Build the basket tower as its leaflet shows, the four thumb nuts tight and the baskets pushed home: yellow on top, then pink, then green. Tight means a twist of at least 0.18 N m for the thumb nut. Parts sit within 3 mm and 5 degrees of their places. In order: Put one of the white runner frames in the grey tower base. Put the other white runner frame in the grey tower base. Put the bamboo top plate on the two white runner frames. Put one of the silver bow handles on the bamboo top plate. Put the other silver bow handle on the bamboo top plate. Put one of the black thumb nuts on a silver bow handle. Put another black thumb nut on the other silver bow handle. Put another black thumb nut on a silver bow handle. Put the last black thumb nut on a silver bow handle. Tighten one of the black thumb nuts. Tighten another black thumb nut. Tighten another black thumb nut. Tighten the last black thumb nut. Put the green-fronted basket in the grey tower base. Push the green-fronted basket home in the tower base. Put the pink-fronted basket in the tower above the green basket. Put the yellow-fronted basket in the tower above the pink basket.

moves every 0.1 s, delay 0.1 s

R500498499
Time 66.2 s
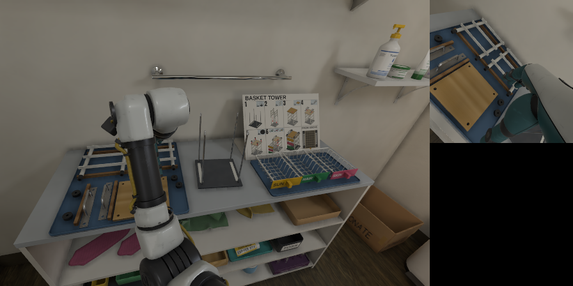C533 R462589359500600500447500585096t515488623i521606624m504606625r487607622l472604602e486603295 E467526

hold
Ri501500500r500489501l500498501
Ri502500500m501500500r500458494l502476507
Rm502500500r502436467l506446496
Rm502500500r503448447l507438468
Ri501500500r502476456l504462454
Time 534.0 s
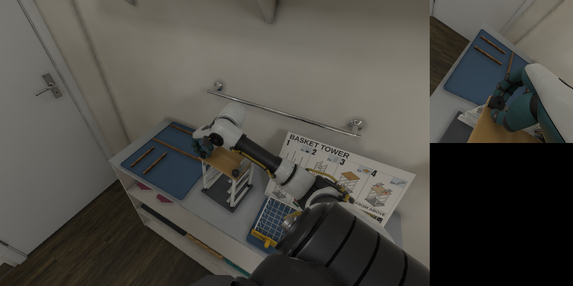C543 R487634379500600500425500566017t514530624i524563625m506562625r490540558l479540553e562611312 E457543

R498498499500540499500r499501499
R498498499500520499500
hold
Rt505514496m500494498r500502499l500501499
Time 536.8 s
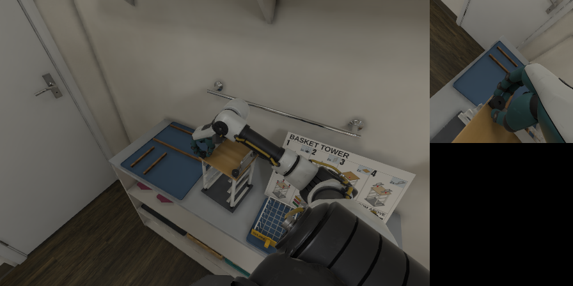C543 R487634379500600500410501545018t514530624i524564625m506564625r490540559l479539553e564605316 E457543

R498498500501552500500i499495499
R498498500500548499500t502509498i500496499m500496499l500501500
R498498499500530499500t500503500i500499500m500499500l500499501
R498498499500507499500t500499500i500502500m500502500r500500501l500499501
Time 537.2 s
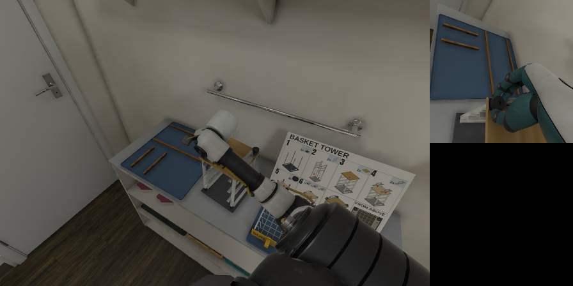C543 R487634379499600500461500592018t514530624i523564625m506563624r490541558l479540552e547622306 E457543

R500499500500479499500t501497500i500504500m500504500
R501499500500459499500m500503500
R501499499500449499500i500501500
R500499498499447500500
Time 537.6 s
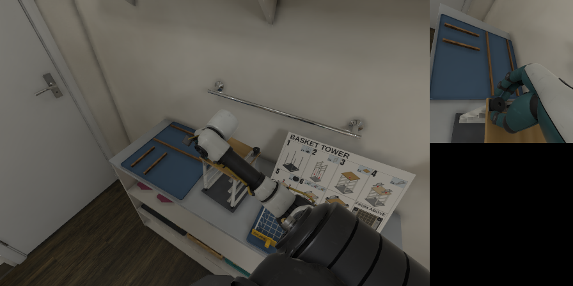C543 R488634379500600500444500583025t514527624i524567625m506566625r490541558l478539553e555618308 E457543

R499498499499448500500t501499500i500499500m500501500r500500502l500500503
R498497500500451501500i500501500r500499504
R498498500500451501500t501505500i500496500m500496500r500500507l500500506
R499498499500449501500
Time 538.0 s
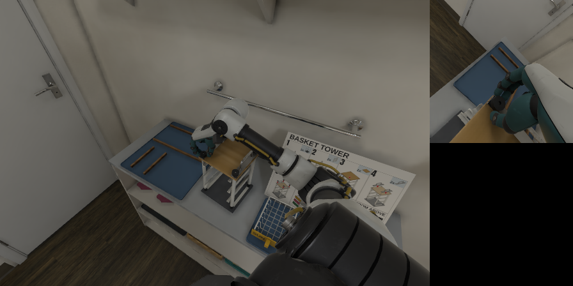C543 R487634379501600500403501526026t514526624i524566625m506567625r490540560l478539555e563604318 E457543

R499498499499453501500
R499498499499470500500t500502499i500501500m500500499
Rt499508498i499498500m500498499r500500499l501500499
Rt499514496i499496499m500496498r500500497l501500497
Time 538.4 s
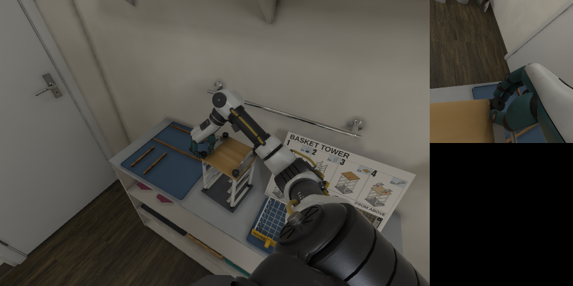C543 R487634379500600500406500467020t516529625i524564625m506564625r490541566l478539559e550604324 E457543

R500498498500505500500t499514496i499494498m500495498
R499499498500523500500t499514496i499493498m500493498r500500497
R499499499500541500500r499500497l501501498
R499498499500548500500l501501498
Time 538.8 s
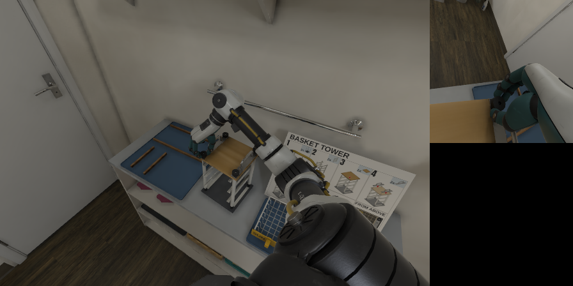C543 R487634379500600500403500478018t515530624i523563625m506564624r491541563l479539556e553604323 E457543

R499498499501548500500r500500497l500501498
R499499499501549500500l500500498
R499499499500550500500r500501497l500500498
R499499500500552500500
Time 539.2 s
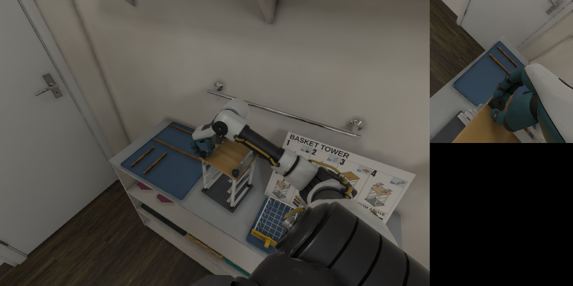C543 R487634379501600500410500544018t514530624i523563625m506564625r490541559l479540554e565605316 E457543

R499498500500552500500i500495498r500501498l500501498
R499498500500549500500
R499498499500531499500r500501498
hold
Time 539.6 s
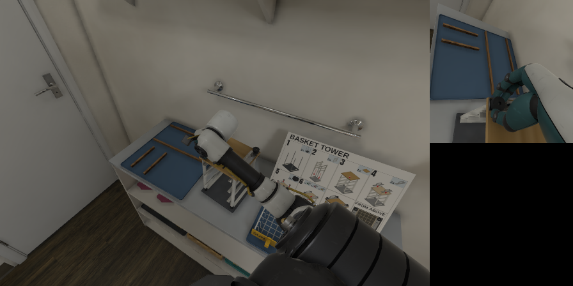C543 R487634379499600500461500592018t514530624i524562625m506564625r490541557l478541552e548622306 E457543

hold
hold
Rt502510497i499497499m500495498
R500498500500496500500t500503500i500499500m500498500
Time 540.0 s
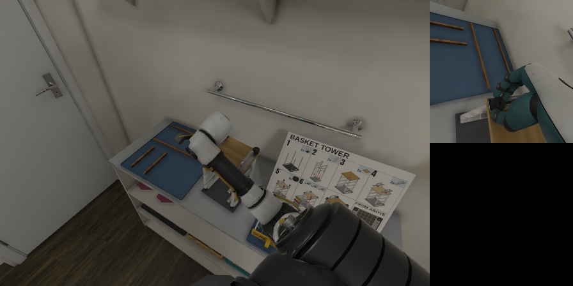C543 R488634379500600500471500596018t514530624i524562625m506564625r490542556l478541551e542625304 E457543

R500499500500479500500t500499500i500501500m500501500
R500499499500460500500t499497500i500503500m500504500
R500499499500450500500t499497499i500504500m500505500
R500498499500447500500m500503500
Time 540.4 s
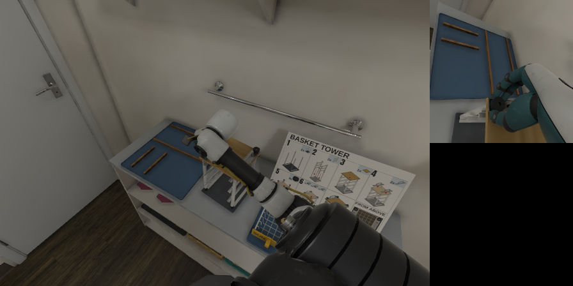C543 R488634379501600500446500584022t515527625i524563625m507565625r490542556l478541551e554618308 E457543

R499498499499449501500
R498498499499450501500
R498498499500451501500t501505500i499502500m500495500r500498510l500498509
R498497499500449501500i499502501
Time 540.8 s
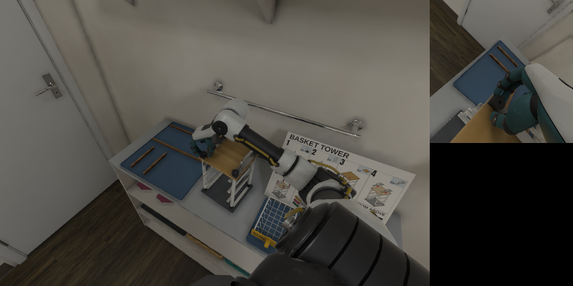C543 R487634379501600500404501528027t514525624i524567625m507568625r490542556l478541551e563604318 E457543

R499497498499451501500m500495500
R499498498499468501500t501503501m500499500
Rt501503499i500498499m500498499l501500500
Rt501507498i500496499m500497499r500500497l501500497
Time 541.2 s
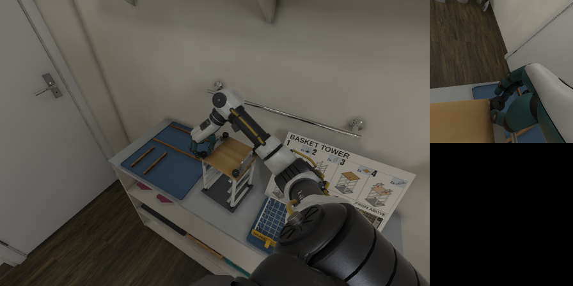C543 R488634379500600500406500467022t515529624i523569626m506564626r490540566l478539560e550604324 E457543

R500498497500504500500t500505498i500498499m500498499
R500498498500521499500t500507499i500497500m500496499
R500498498500540499500t500509498i500497500m500495499r500500497l501500497
R500498497501548500500t501510497i500496499m500494498
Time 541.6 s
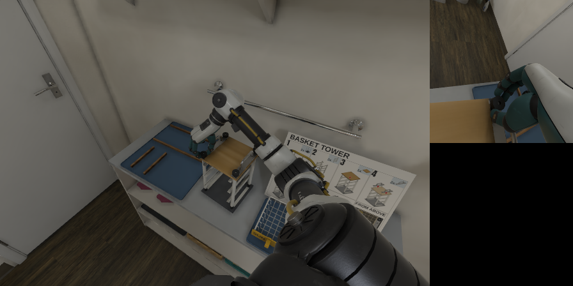C543 R488634379500600500403500476020t514530624i523566625m507563625r490540563l479539557e553604323 E457543

R499498497501549501500t502511497i499496499r500500497
R499498498500550501500t503511497i499495499m499493497r500500497l500500498
R498498498500551501500t504512497i499495499m499492497l500500498
R498498498501552500500r499501497l500500498
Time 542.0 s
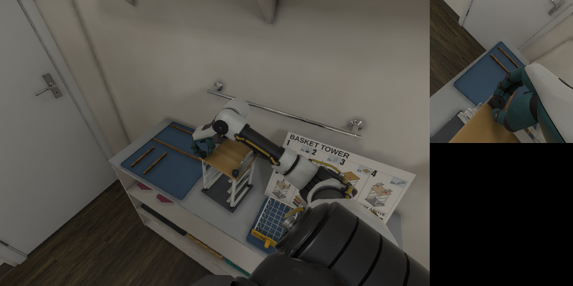C543 R488634379501600499410501543017t513532624i523565625m507563625r491540560l479539554e565605316 E457543

R498498498501553500500t503513496i499494498l500501498
R498497499501550500500
R498497498501533500500
Rr500502499l500501499
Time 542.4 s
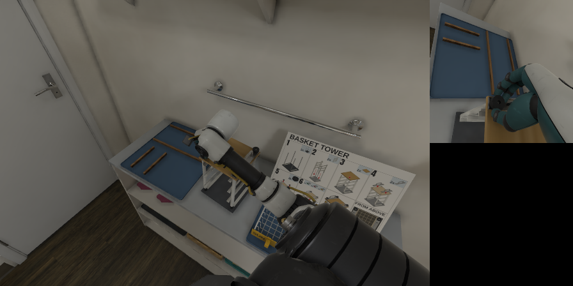C543 R488634379500600499459500591017t514532624i523565625m506562625r490541557l479540552e548622306 E457543

hold
hold
Rt504511497i499496499m500494498r500501499l500501500
R498498499t504509498m500495498
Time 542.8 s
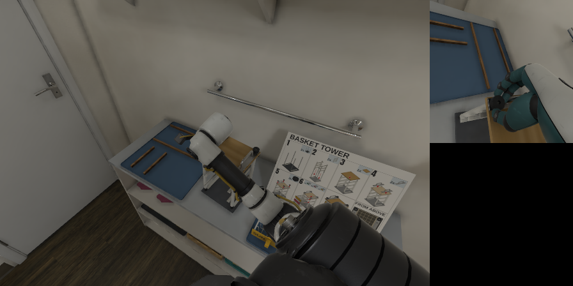C543 R488634379500600500470500596017t513532624i523565625m506562625r490542556l478541551e543625304 E457543

Rt502505499i500498500m500497499
Rt500501500i500499500m500499500r500499500l500499500
R498498500500492500500t500499500i500502500m500502500
R498498500500473500500t500497500i500504500m500504500
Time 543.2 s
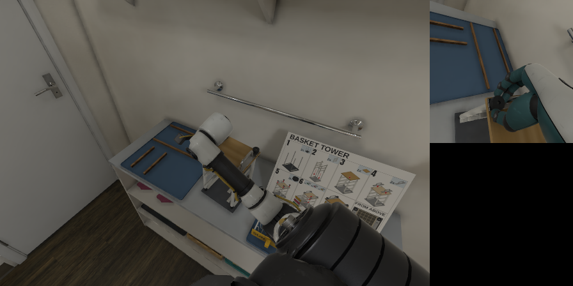C543 R488634379500600500471500596018t514531624i523565625m506562626r490543556l478542551e542625304 E457543

R499498499500456500500t500497500
R500498499500449500500i500501500m500503500
R500498499499448500500i500498500
R500498499499449501500t500499500i500498500m500502500r500500502l501500501
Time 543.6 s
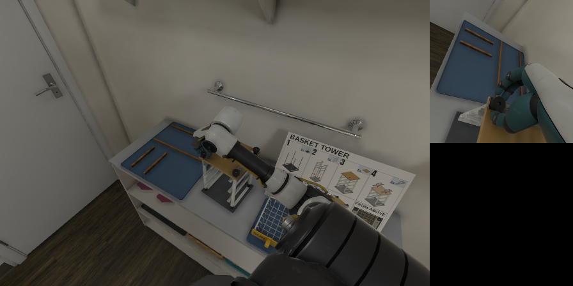C543 R487634379501600500427501568026t513527624i523569625m506566626r490542556l478541551e561612312 E457543

R498498500500452501500t501499500i501500500m500502500r500499503l501500503
R498498500500451501500t502506500i500496500m500494500r500499510l501498508
R498498499499450501500t502505500m500494500
R499497499499456501500t501505500i500496500
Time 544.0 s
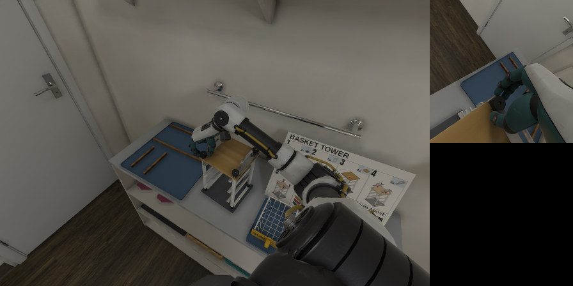C543 R487634379501600500400501505025t514527624i524567625m506567626r490541560l478540554e560604320 E457543

R499498499500473501500t500502499i500499500m500498499r500500502
R499498499500491500500t500513496i499495498m500495497r500500499l500501499
R500498498t501522493i499491497m500491496r500500497l501500497
R500498498500507500500t502526490i498488496m500490495
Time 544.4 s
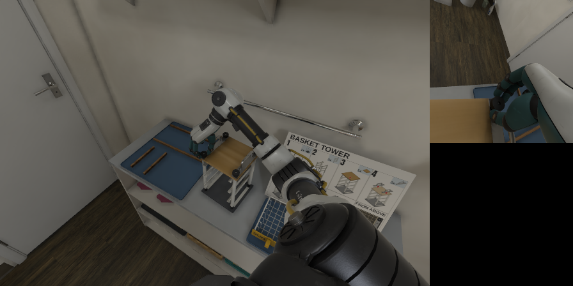C543 R487634379500600500406500465019t516529624i524564625m506562625r490540566l479539559e549605324 E457543

R500498498500522500500r500500497l501501497
R500498498500536499500m499490496r500500497l501501498
R499497498500541500500l500500498
R499497498501542500500i499488496r500500497l500500498
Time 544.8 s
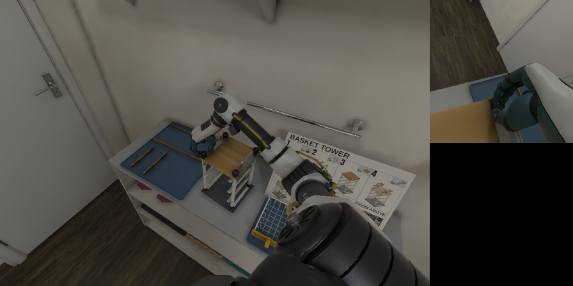C543 R487634379501600500400500492016t514531624i523564625m506562625r490541562l479540555e557604321 E457543

R499498498501542500500t504524491l500500498
R498497499501536500500
R498497499501521501500m500489495r500501497l500501498
hold
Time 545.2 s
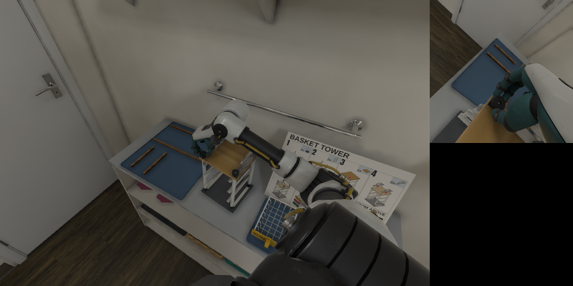C543 R487634379500600500411500546016t513532624i524563625m505562625r490540559l479540553e565606315 E457543

R498497499500501500500
hold
Rt506524491r499501499l500501499
hold
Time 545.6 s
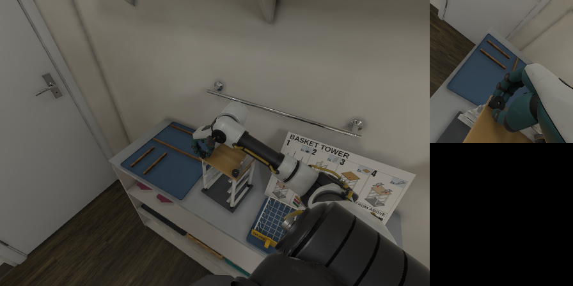C543 R487634379500600500414500551016t513532624i524563625m506562625r491541557l479541551e565606314 E457543

hold
R498498499500514500500
R498498499500527500500t507524491i497488496m500489496r500501500
R498497498500534499500
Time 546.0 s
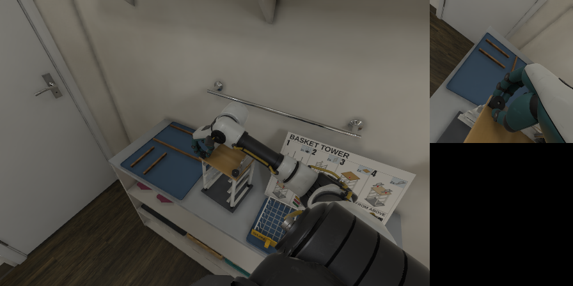C543 R487634379500600500418500557016t513531624i525563625m506562625r490542556l478542551e564608313 E457543

R498497498500535499500
R498498499500535499500
R498498498501532500500
R498498498501521499500
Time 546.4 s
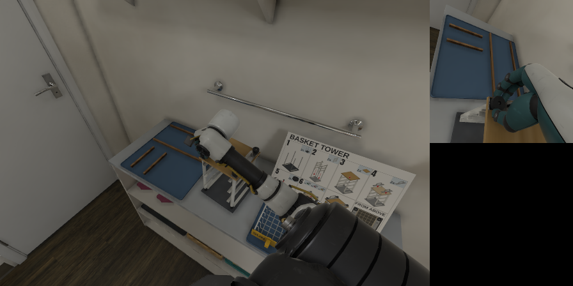C543 R487634379500600499453500589016t513531624i524563625m506562625r490543556l478542551e550621306 E457543

R499498499500509499500t510525491m499488495
hold
hold
hold
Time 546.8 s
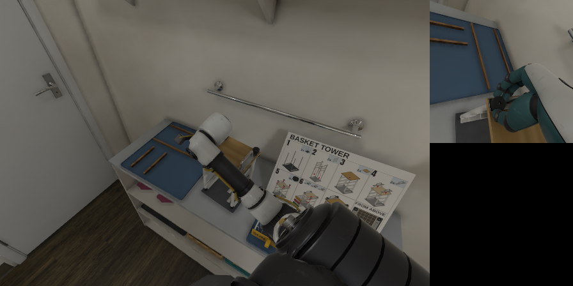C543 R487634379500600500470500595016t512531624i524563625m506562625r490543556l478542551e542625304 E457543

Rt505513497i499494499m500494498
R499498499500496500500t499500500i500499500m501500500
R499498499500479500500t500498500i500502500m500502500
R499498499500461500500t500497500i500504500m500504500
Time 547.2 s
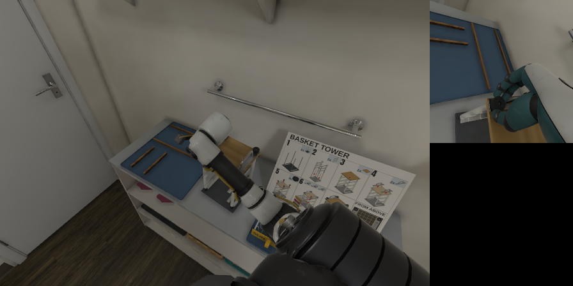C543 R487634379500600500468500595018t512530624i524563625m506563626r490543556l478542551e543624304 E457543

R500498499500451500500t502495500i500506500m500506500r500499502l500499501
R500498498499449500500t502495500i500506500m500506500r500498504l501498505
R500499499499449501500t503497500i500502500m500503500r500499503l500499504
R498498500500450501500t502500500r500499506l501498504
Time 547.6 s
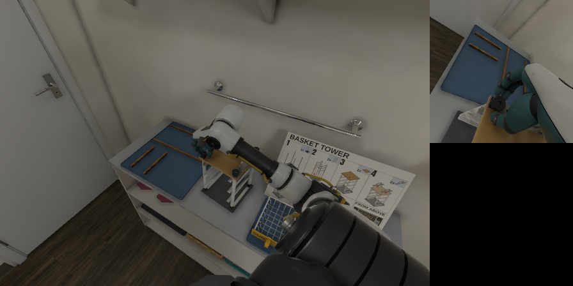C543 R487634379501600500419501559029t513525624i524569625m506569626r490542558l478541552e562609313 E457543

R498498500500451501500m500499500l500499504
R498498499500450501500r500499505l501499504
R499498499499452501500r500500502
R499498499499469501500r500500502
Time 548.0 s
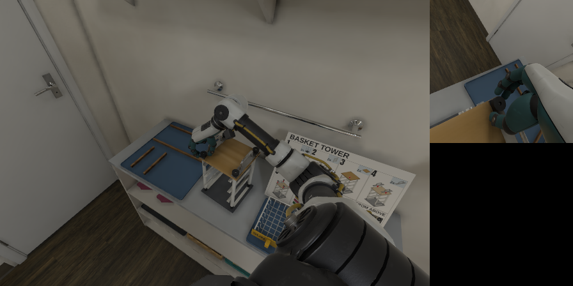C543 R487634379501600501400501492029t515525624i524569625m506569626r490540564l479539558e557604321 E457543

R499498499500487500500l500500501
hold
hold
hold
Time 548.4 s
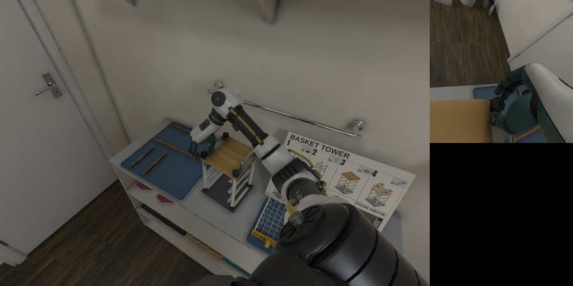C543 R487634379500600500406500465029t515525624i524569625m506569626r490540566l479539559e549605324 E457543

hold
R500498499t500505500i500496500m500494500
R501497499
Rt500505500i500496500m500494500
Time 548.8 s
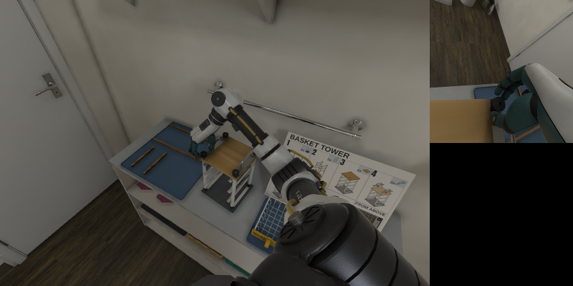C543 R487634379500600500406500465024t515527624i524567625m506566626r490540566l479539559e549605325 E457543

R500498498500503500500t500499500i500495500m500496500
R500499498500516500500t500501500i500500501m500498499
R501499498500530500500t501511497i499497499m500495497r500500499l500500499
R502498498500538500500t503521493i499493497m500491495r500500497l501500497
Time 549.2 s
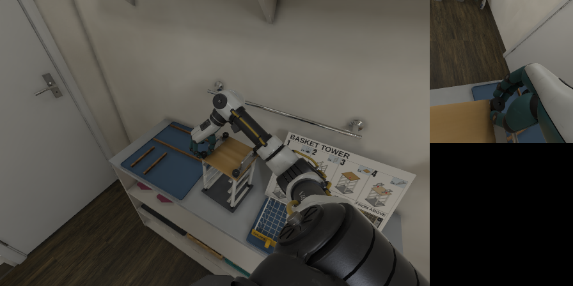C543 R488634379500600500402500479021t514527625i524564626m506563626r490540566l479539559e552604324 E457543

R501498498501540500500t503526490i498489495m499487494
R500498499501540500500t504522492m499484493r500500497l501501497
R499497499501537500500i498490497m498482493r500500497l501501497
R500497500501525501500t508521493
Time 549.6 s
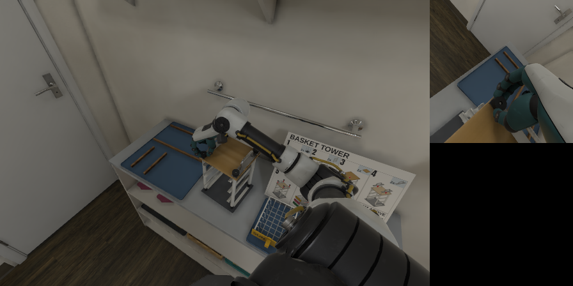C543 R488634378500600500405500532016t511533623i524562624m507566626r490540562l479539556e565603318 E457543

R500497500r500500497l500500498
Rt510522492l500500498
Rr500501497l500500498
hold
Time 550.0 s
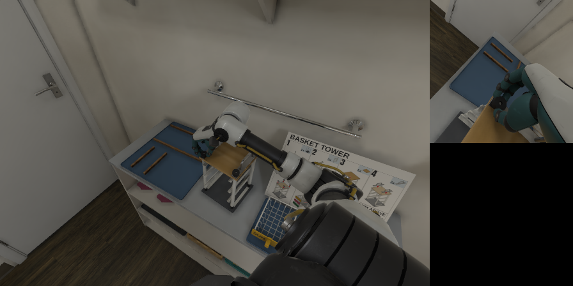C543 R488634378499600500411499546015t511533623i524562625m505564626r490540559l479540553e567604315 E457543

hold
R499498499500500500500t510521492i498490496r500501498l500501499
hold
R500498499
Rt511522492r499501499l500501499
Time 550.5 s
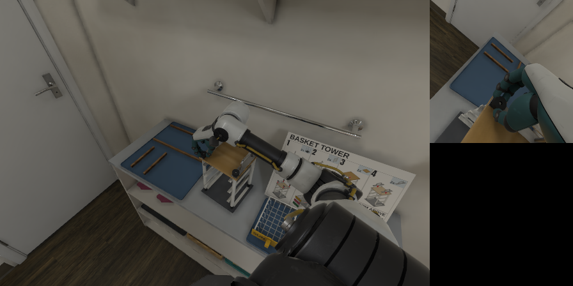C543 R488634378499600500411499546015t511533623i525561624m505564626r490542556l479541551e567604315 E457543

Rt507513496i498494498m501490496l500501500
Rt501502500i500499500m500498500r500500501l500500501
Rt500498500i500502500m500502500r501499500l500499501
Rt500496500i500504500m499503500
Rt500496500i500504500m499504500
Ri500503500m500503500
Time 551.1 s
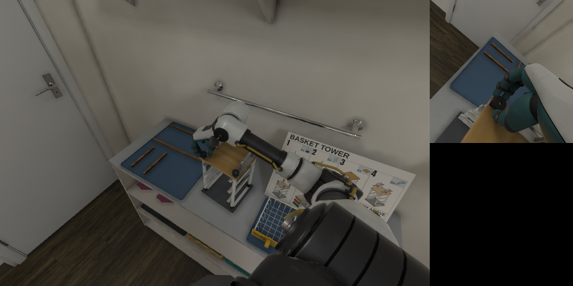C543 R488634378499600500411499546020t511530623i525564625m505567626r491542556l478541552e567604315 E457543

Rt500498500
hold
Rr500500501
Rt502498500i499500500m501500499r499499504l501500502
Rt503498500i499501500r499499503l501499505
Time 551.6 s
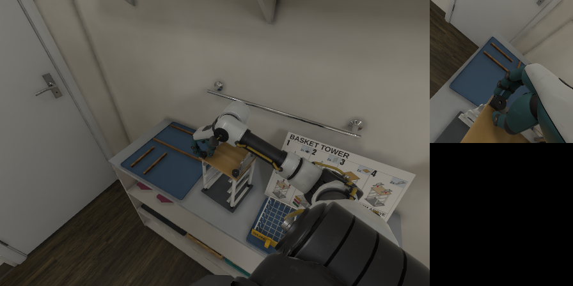C543 R488634378499600500411499546026t511527623i525567625m505570626r491541557l478540552e567604315 E457543

Rt503498501r499499506
Rm501499500
Ri500501501r500499503l500500502
Rt501500500r500500502l500500502
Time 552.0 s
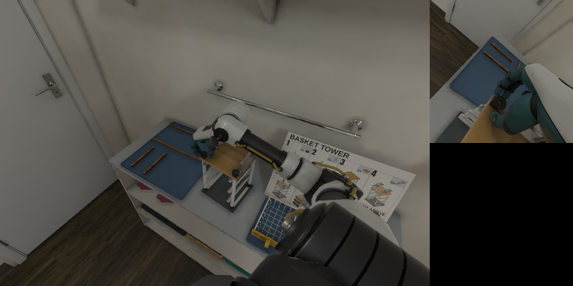C543 R488634378499600500411499546029t514525624i524568625m506569625r490540563l479539557e567604315 E457543

Rr500500502
Rr500500502l500500502
Rr500500502
R499495499
R499490500500501499500
R500484500
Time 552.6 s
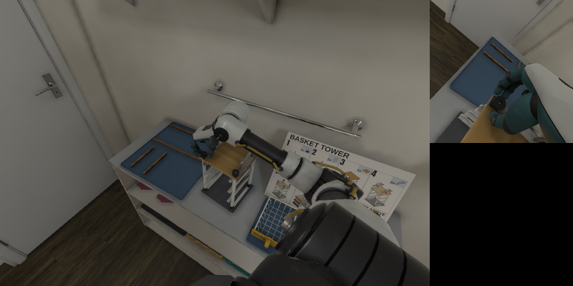C543 R488633378499600500411499546029t515525624i524569626m507569626r490540566l478539560e567604315 E457543

R500480500
R499480499
R499485499
R499491499
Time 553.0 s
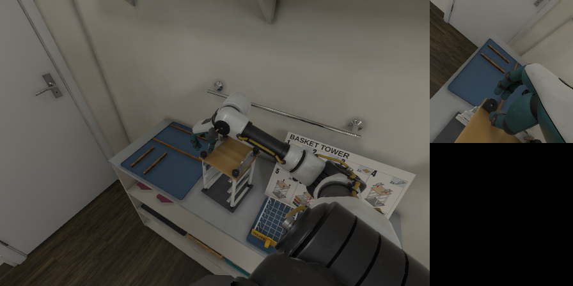C543 R488626378500600500412500547029t515525624i524569626m507569625r490540566l478539560e568600318 E457543

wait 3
Rt500499500i499501500
Rt500493502i499509502m499493495
Rt500481502i496522502m498481481
Rt500470500i494530499m499475462
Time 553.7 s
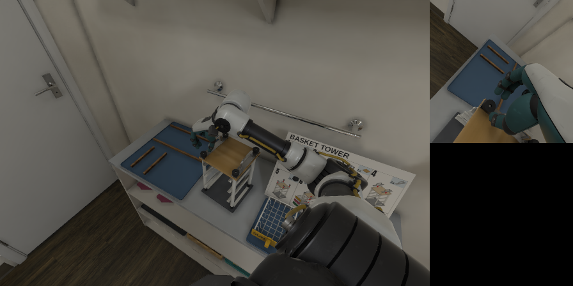C543 R488625378500600500412500547031t515523625i523571626m506567624r490540566l478539560e569599319 E457543

Rt500471497i493527496m501482460
Rt501480497i495516496m501495470
Rt500491498m501500486
Rt500497499m500501494
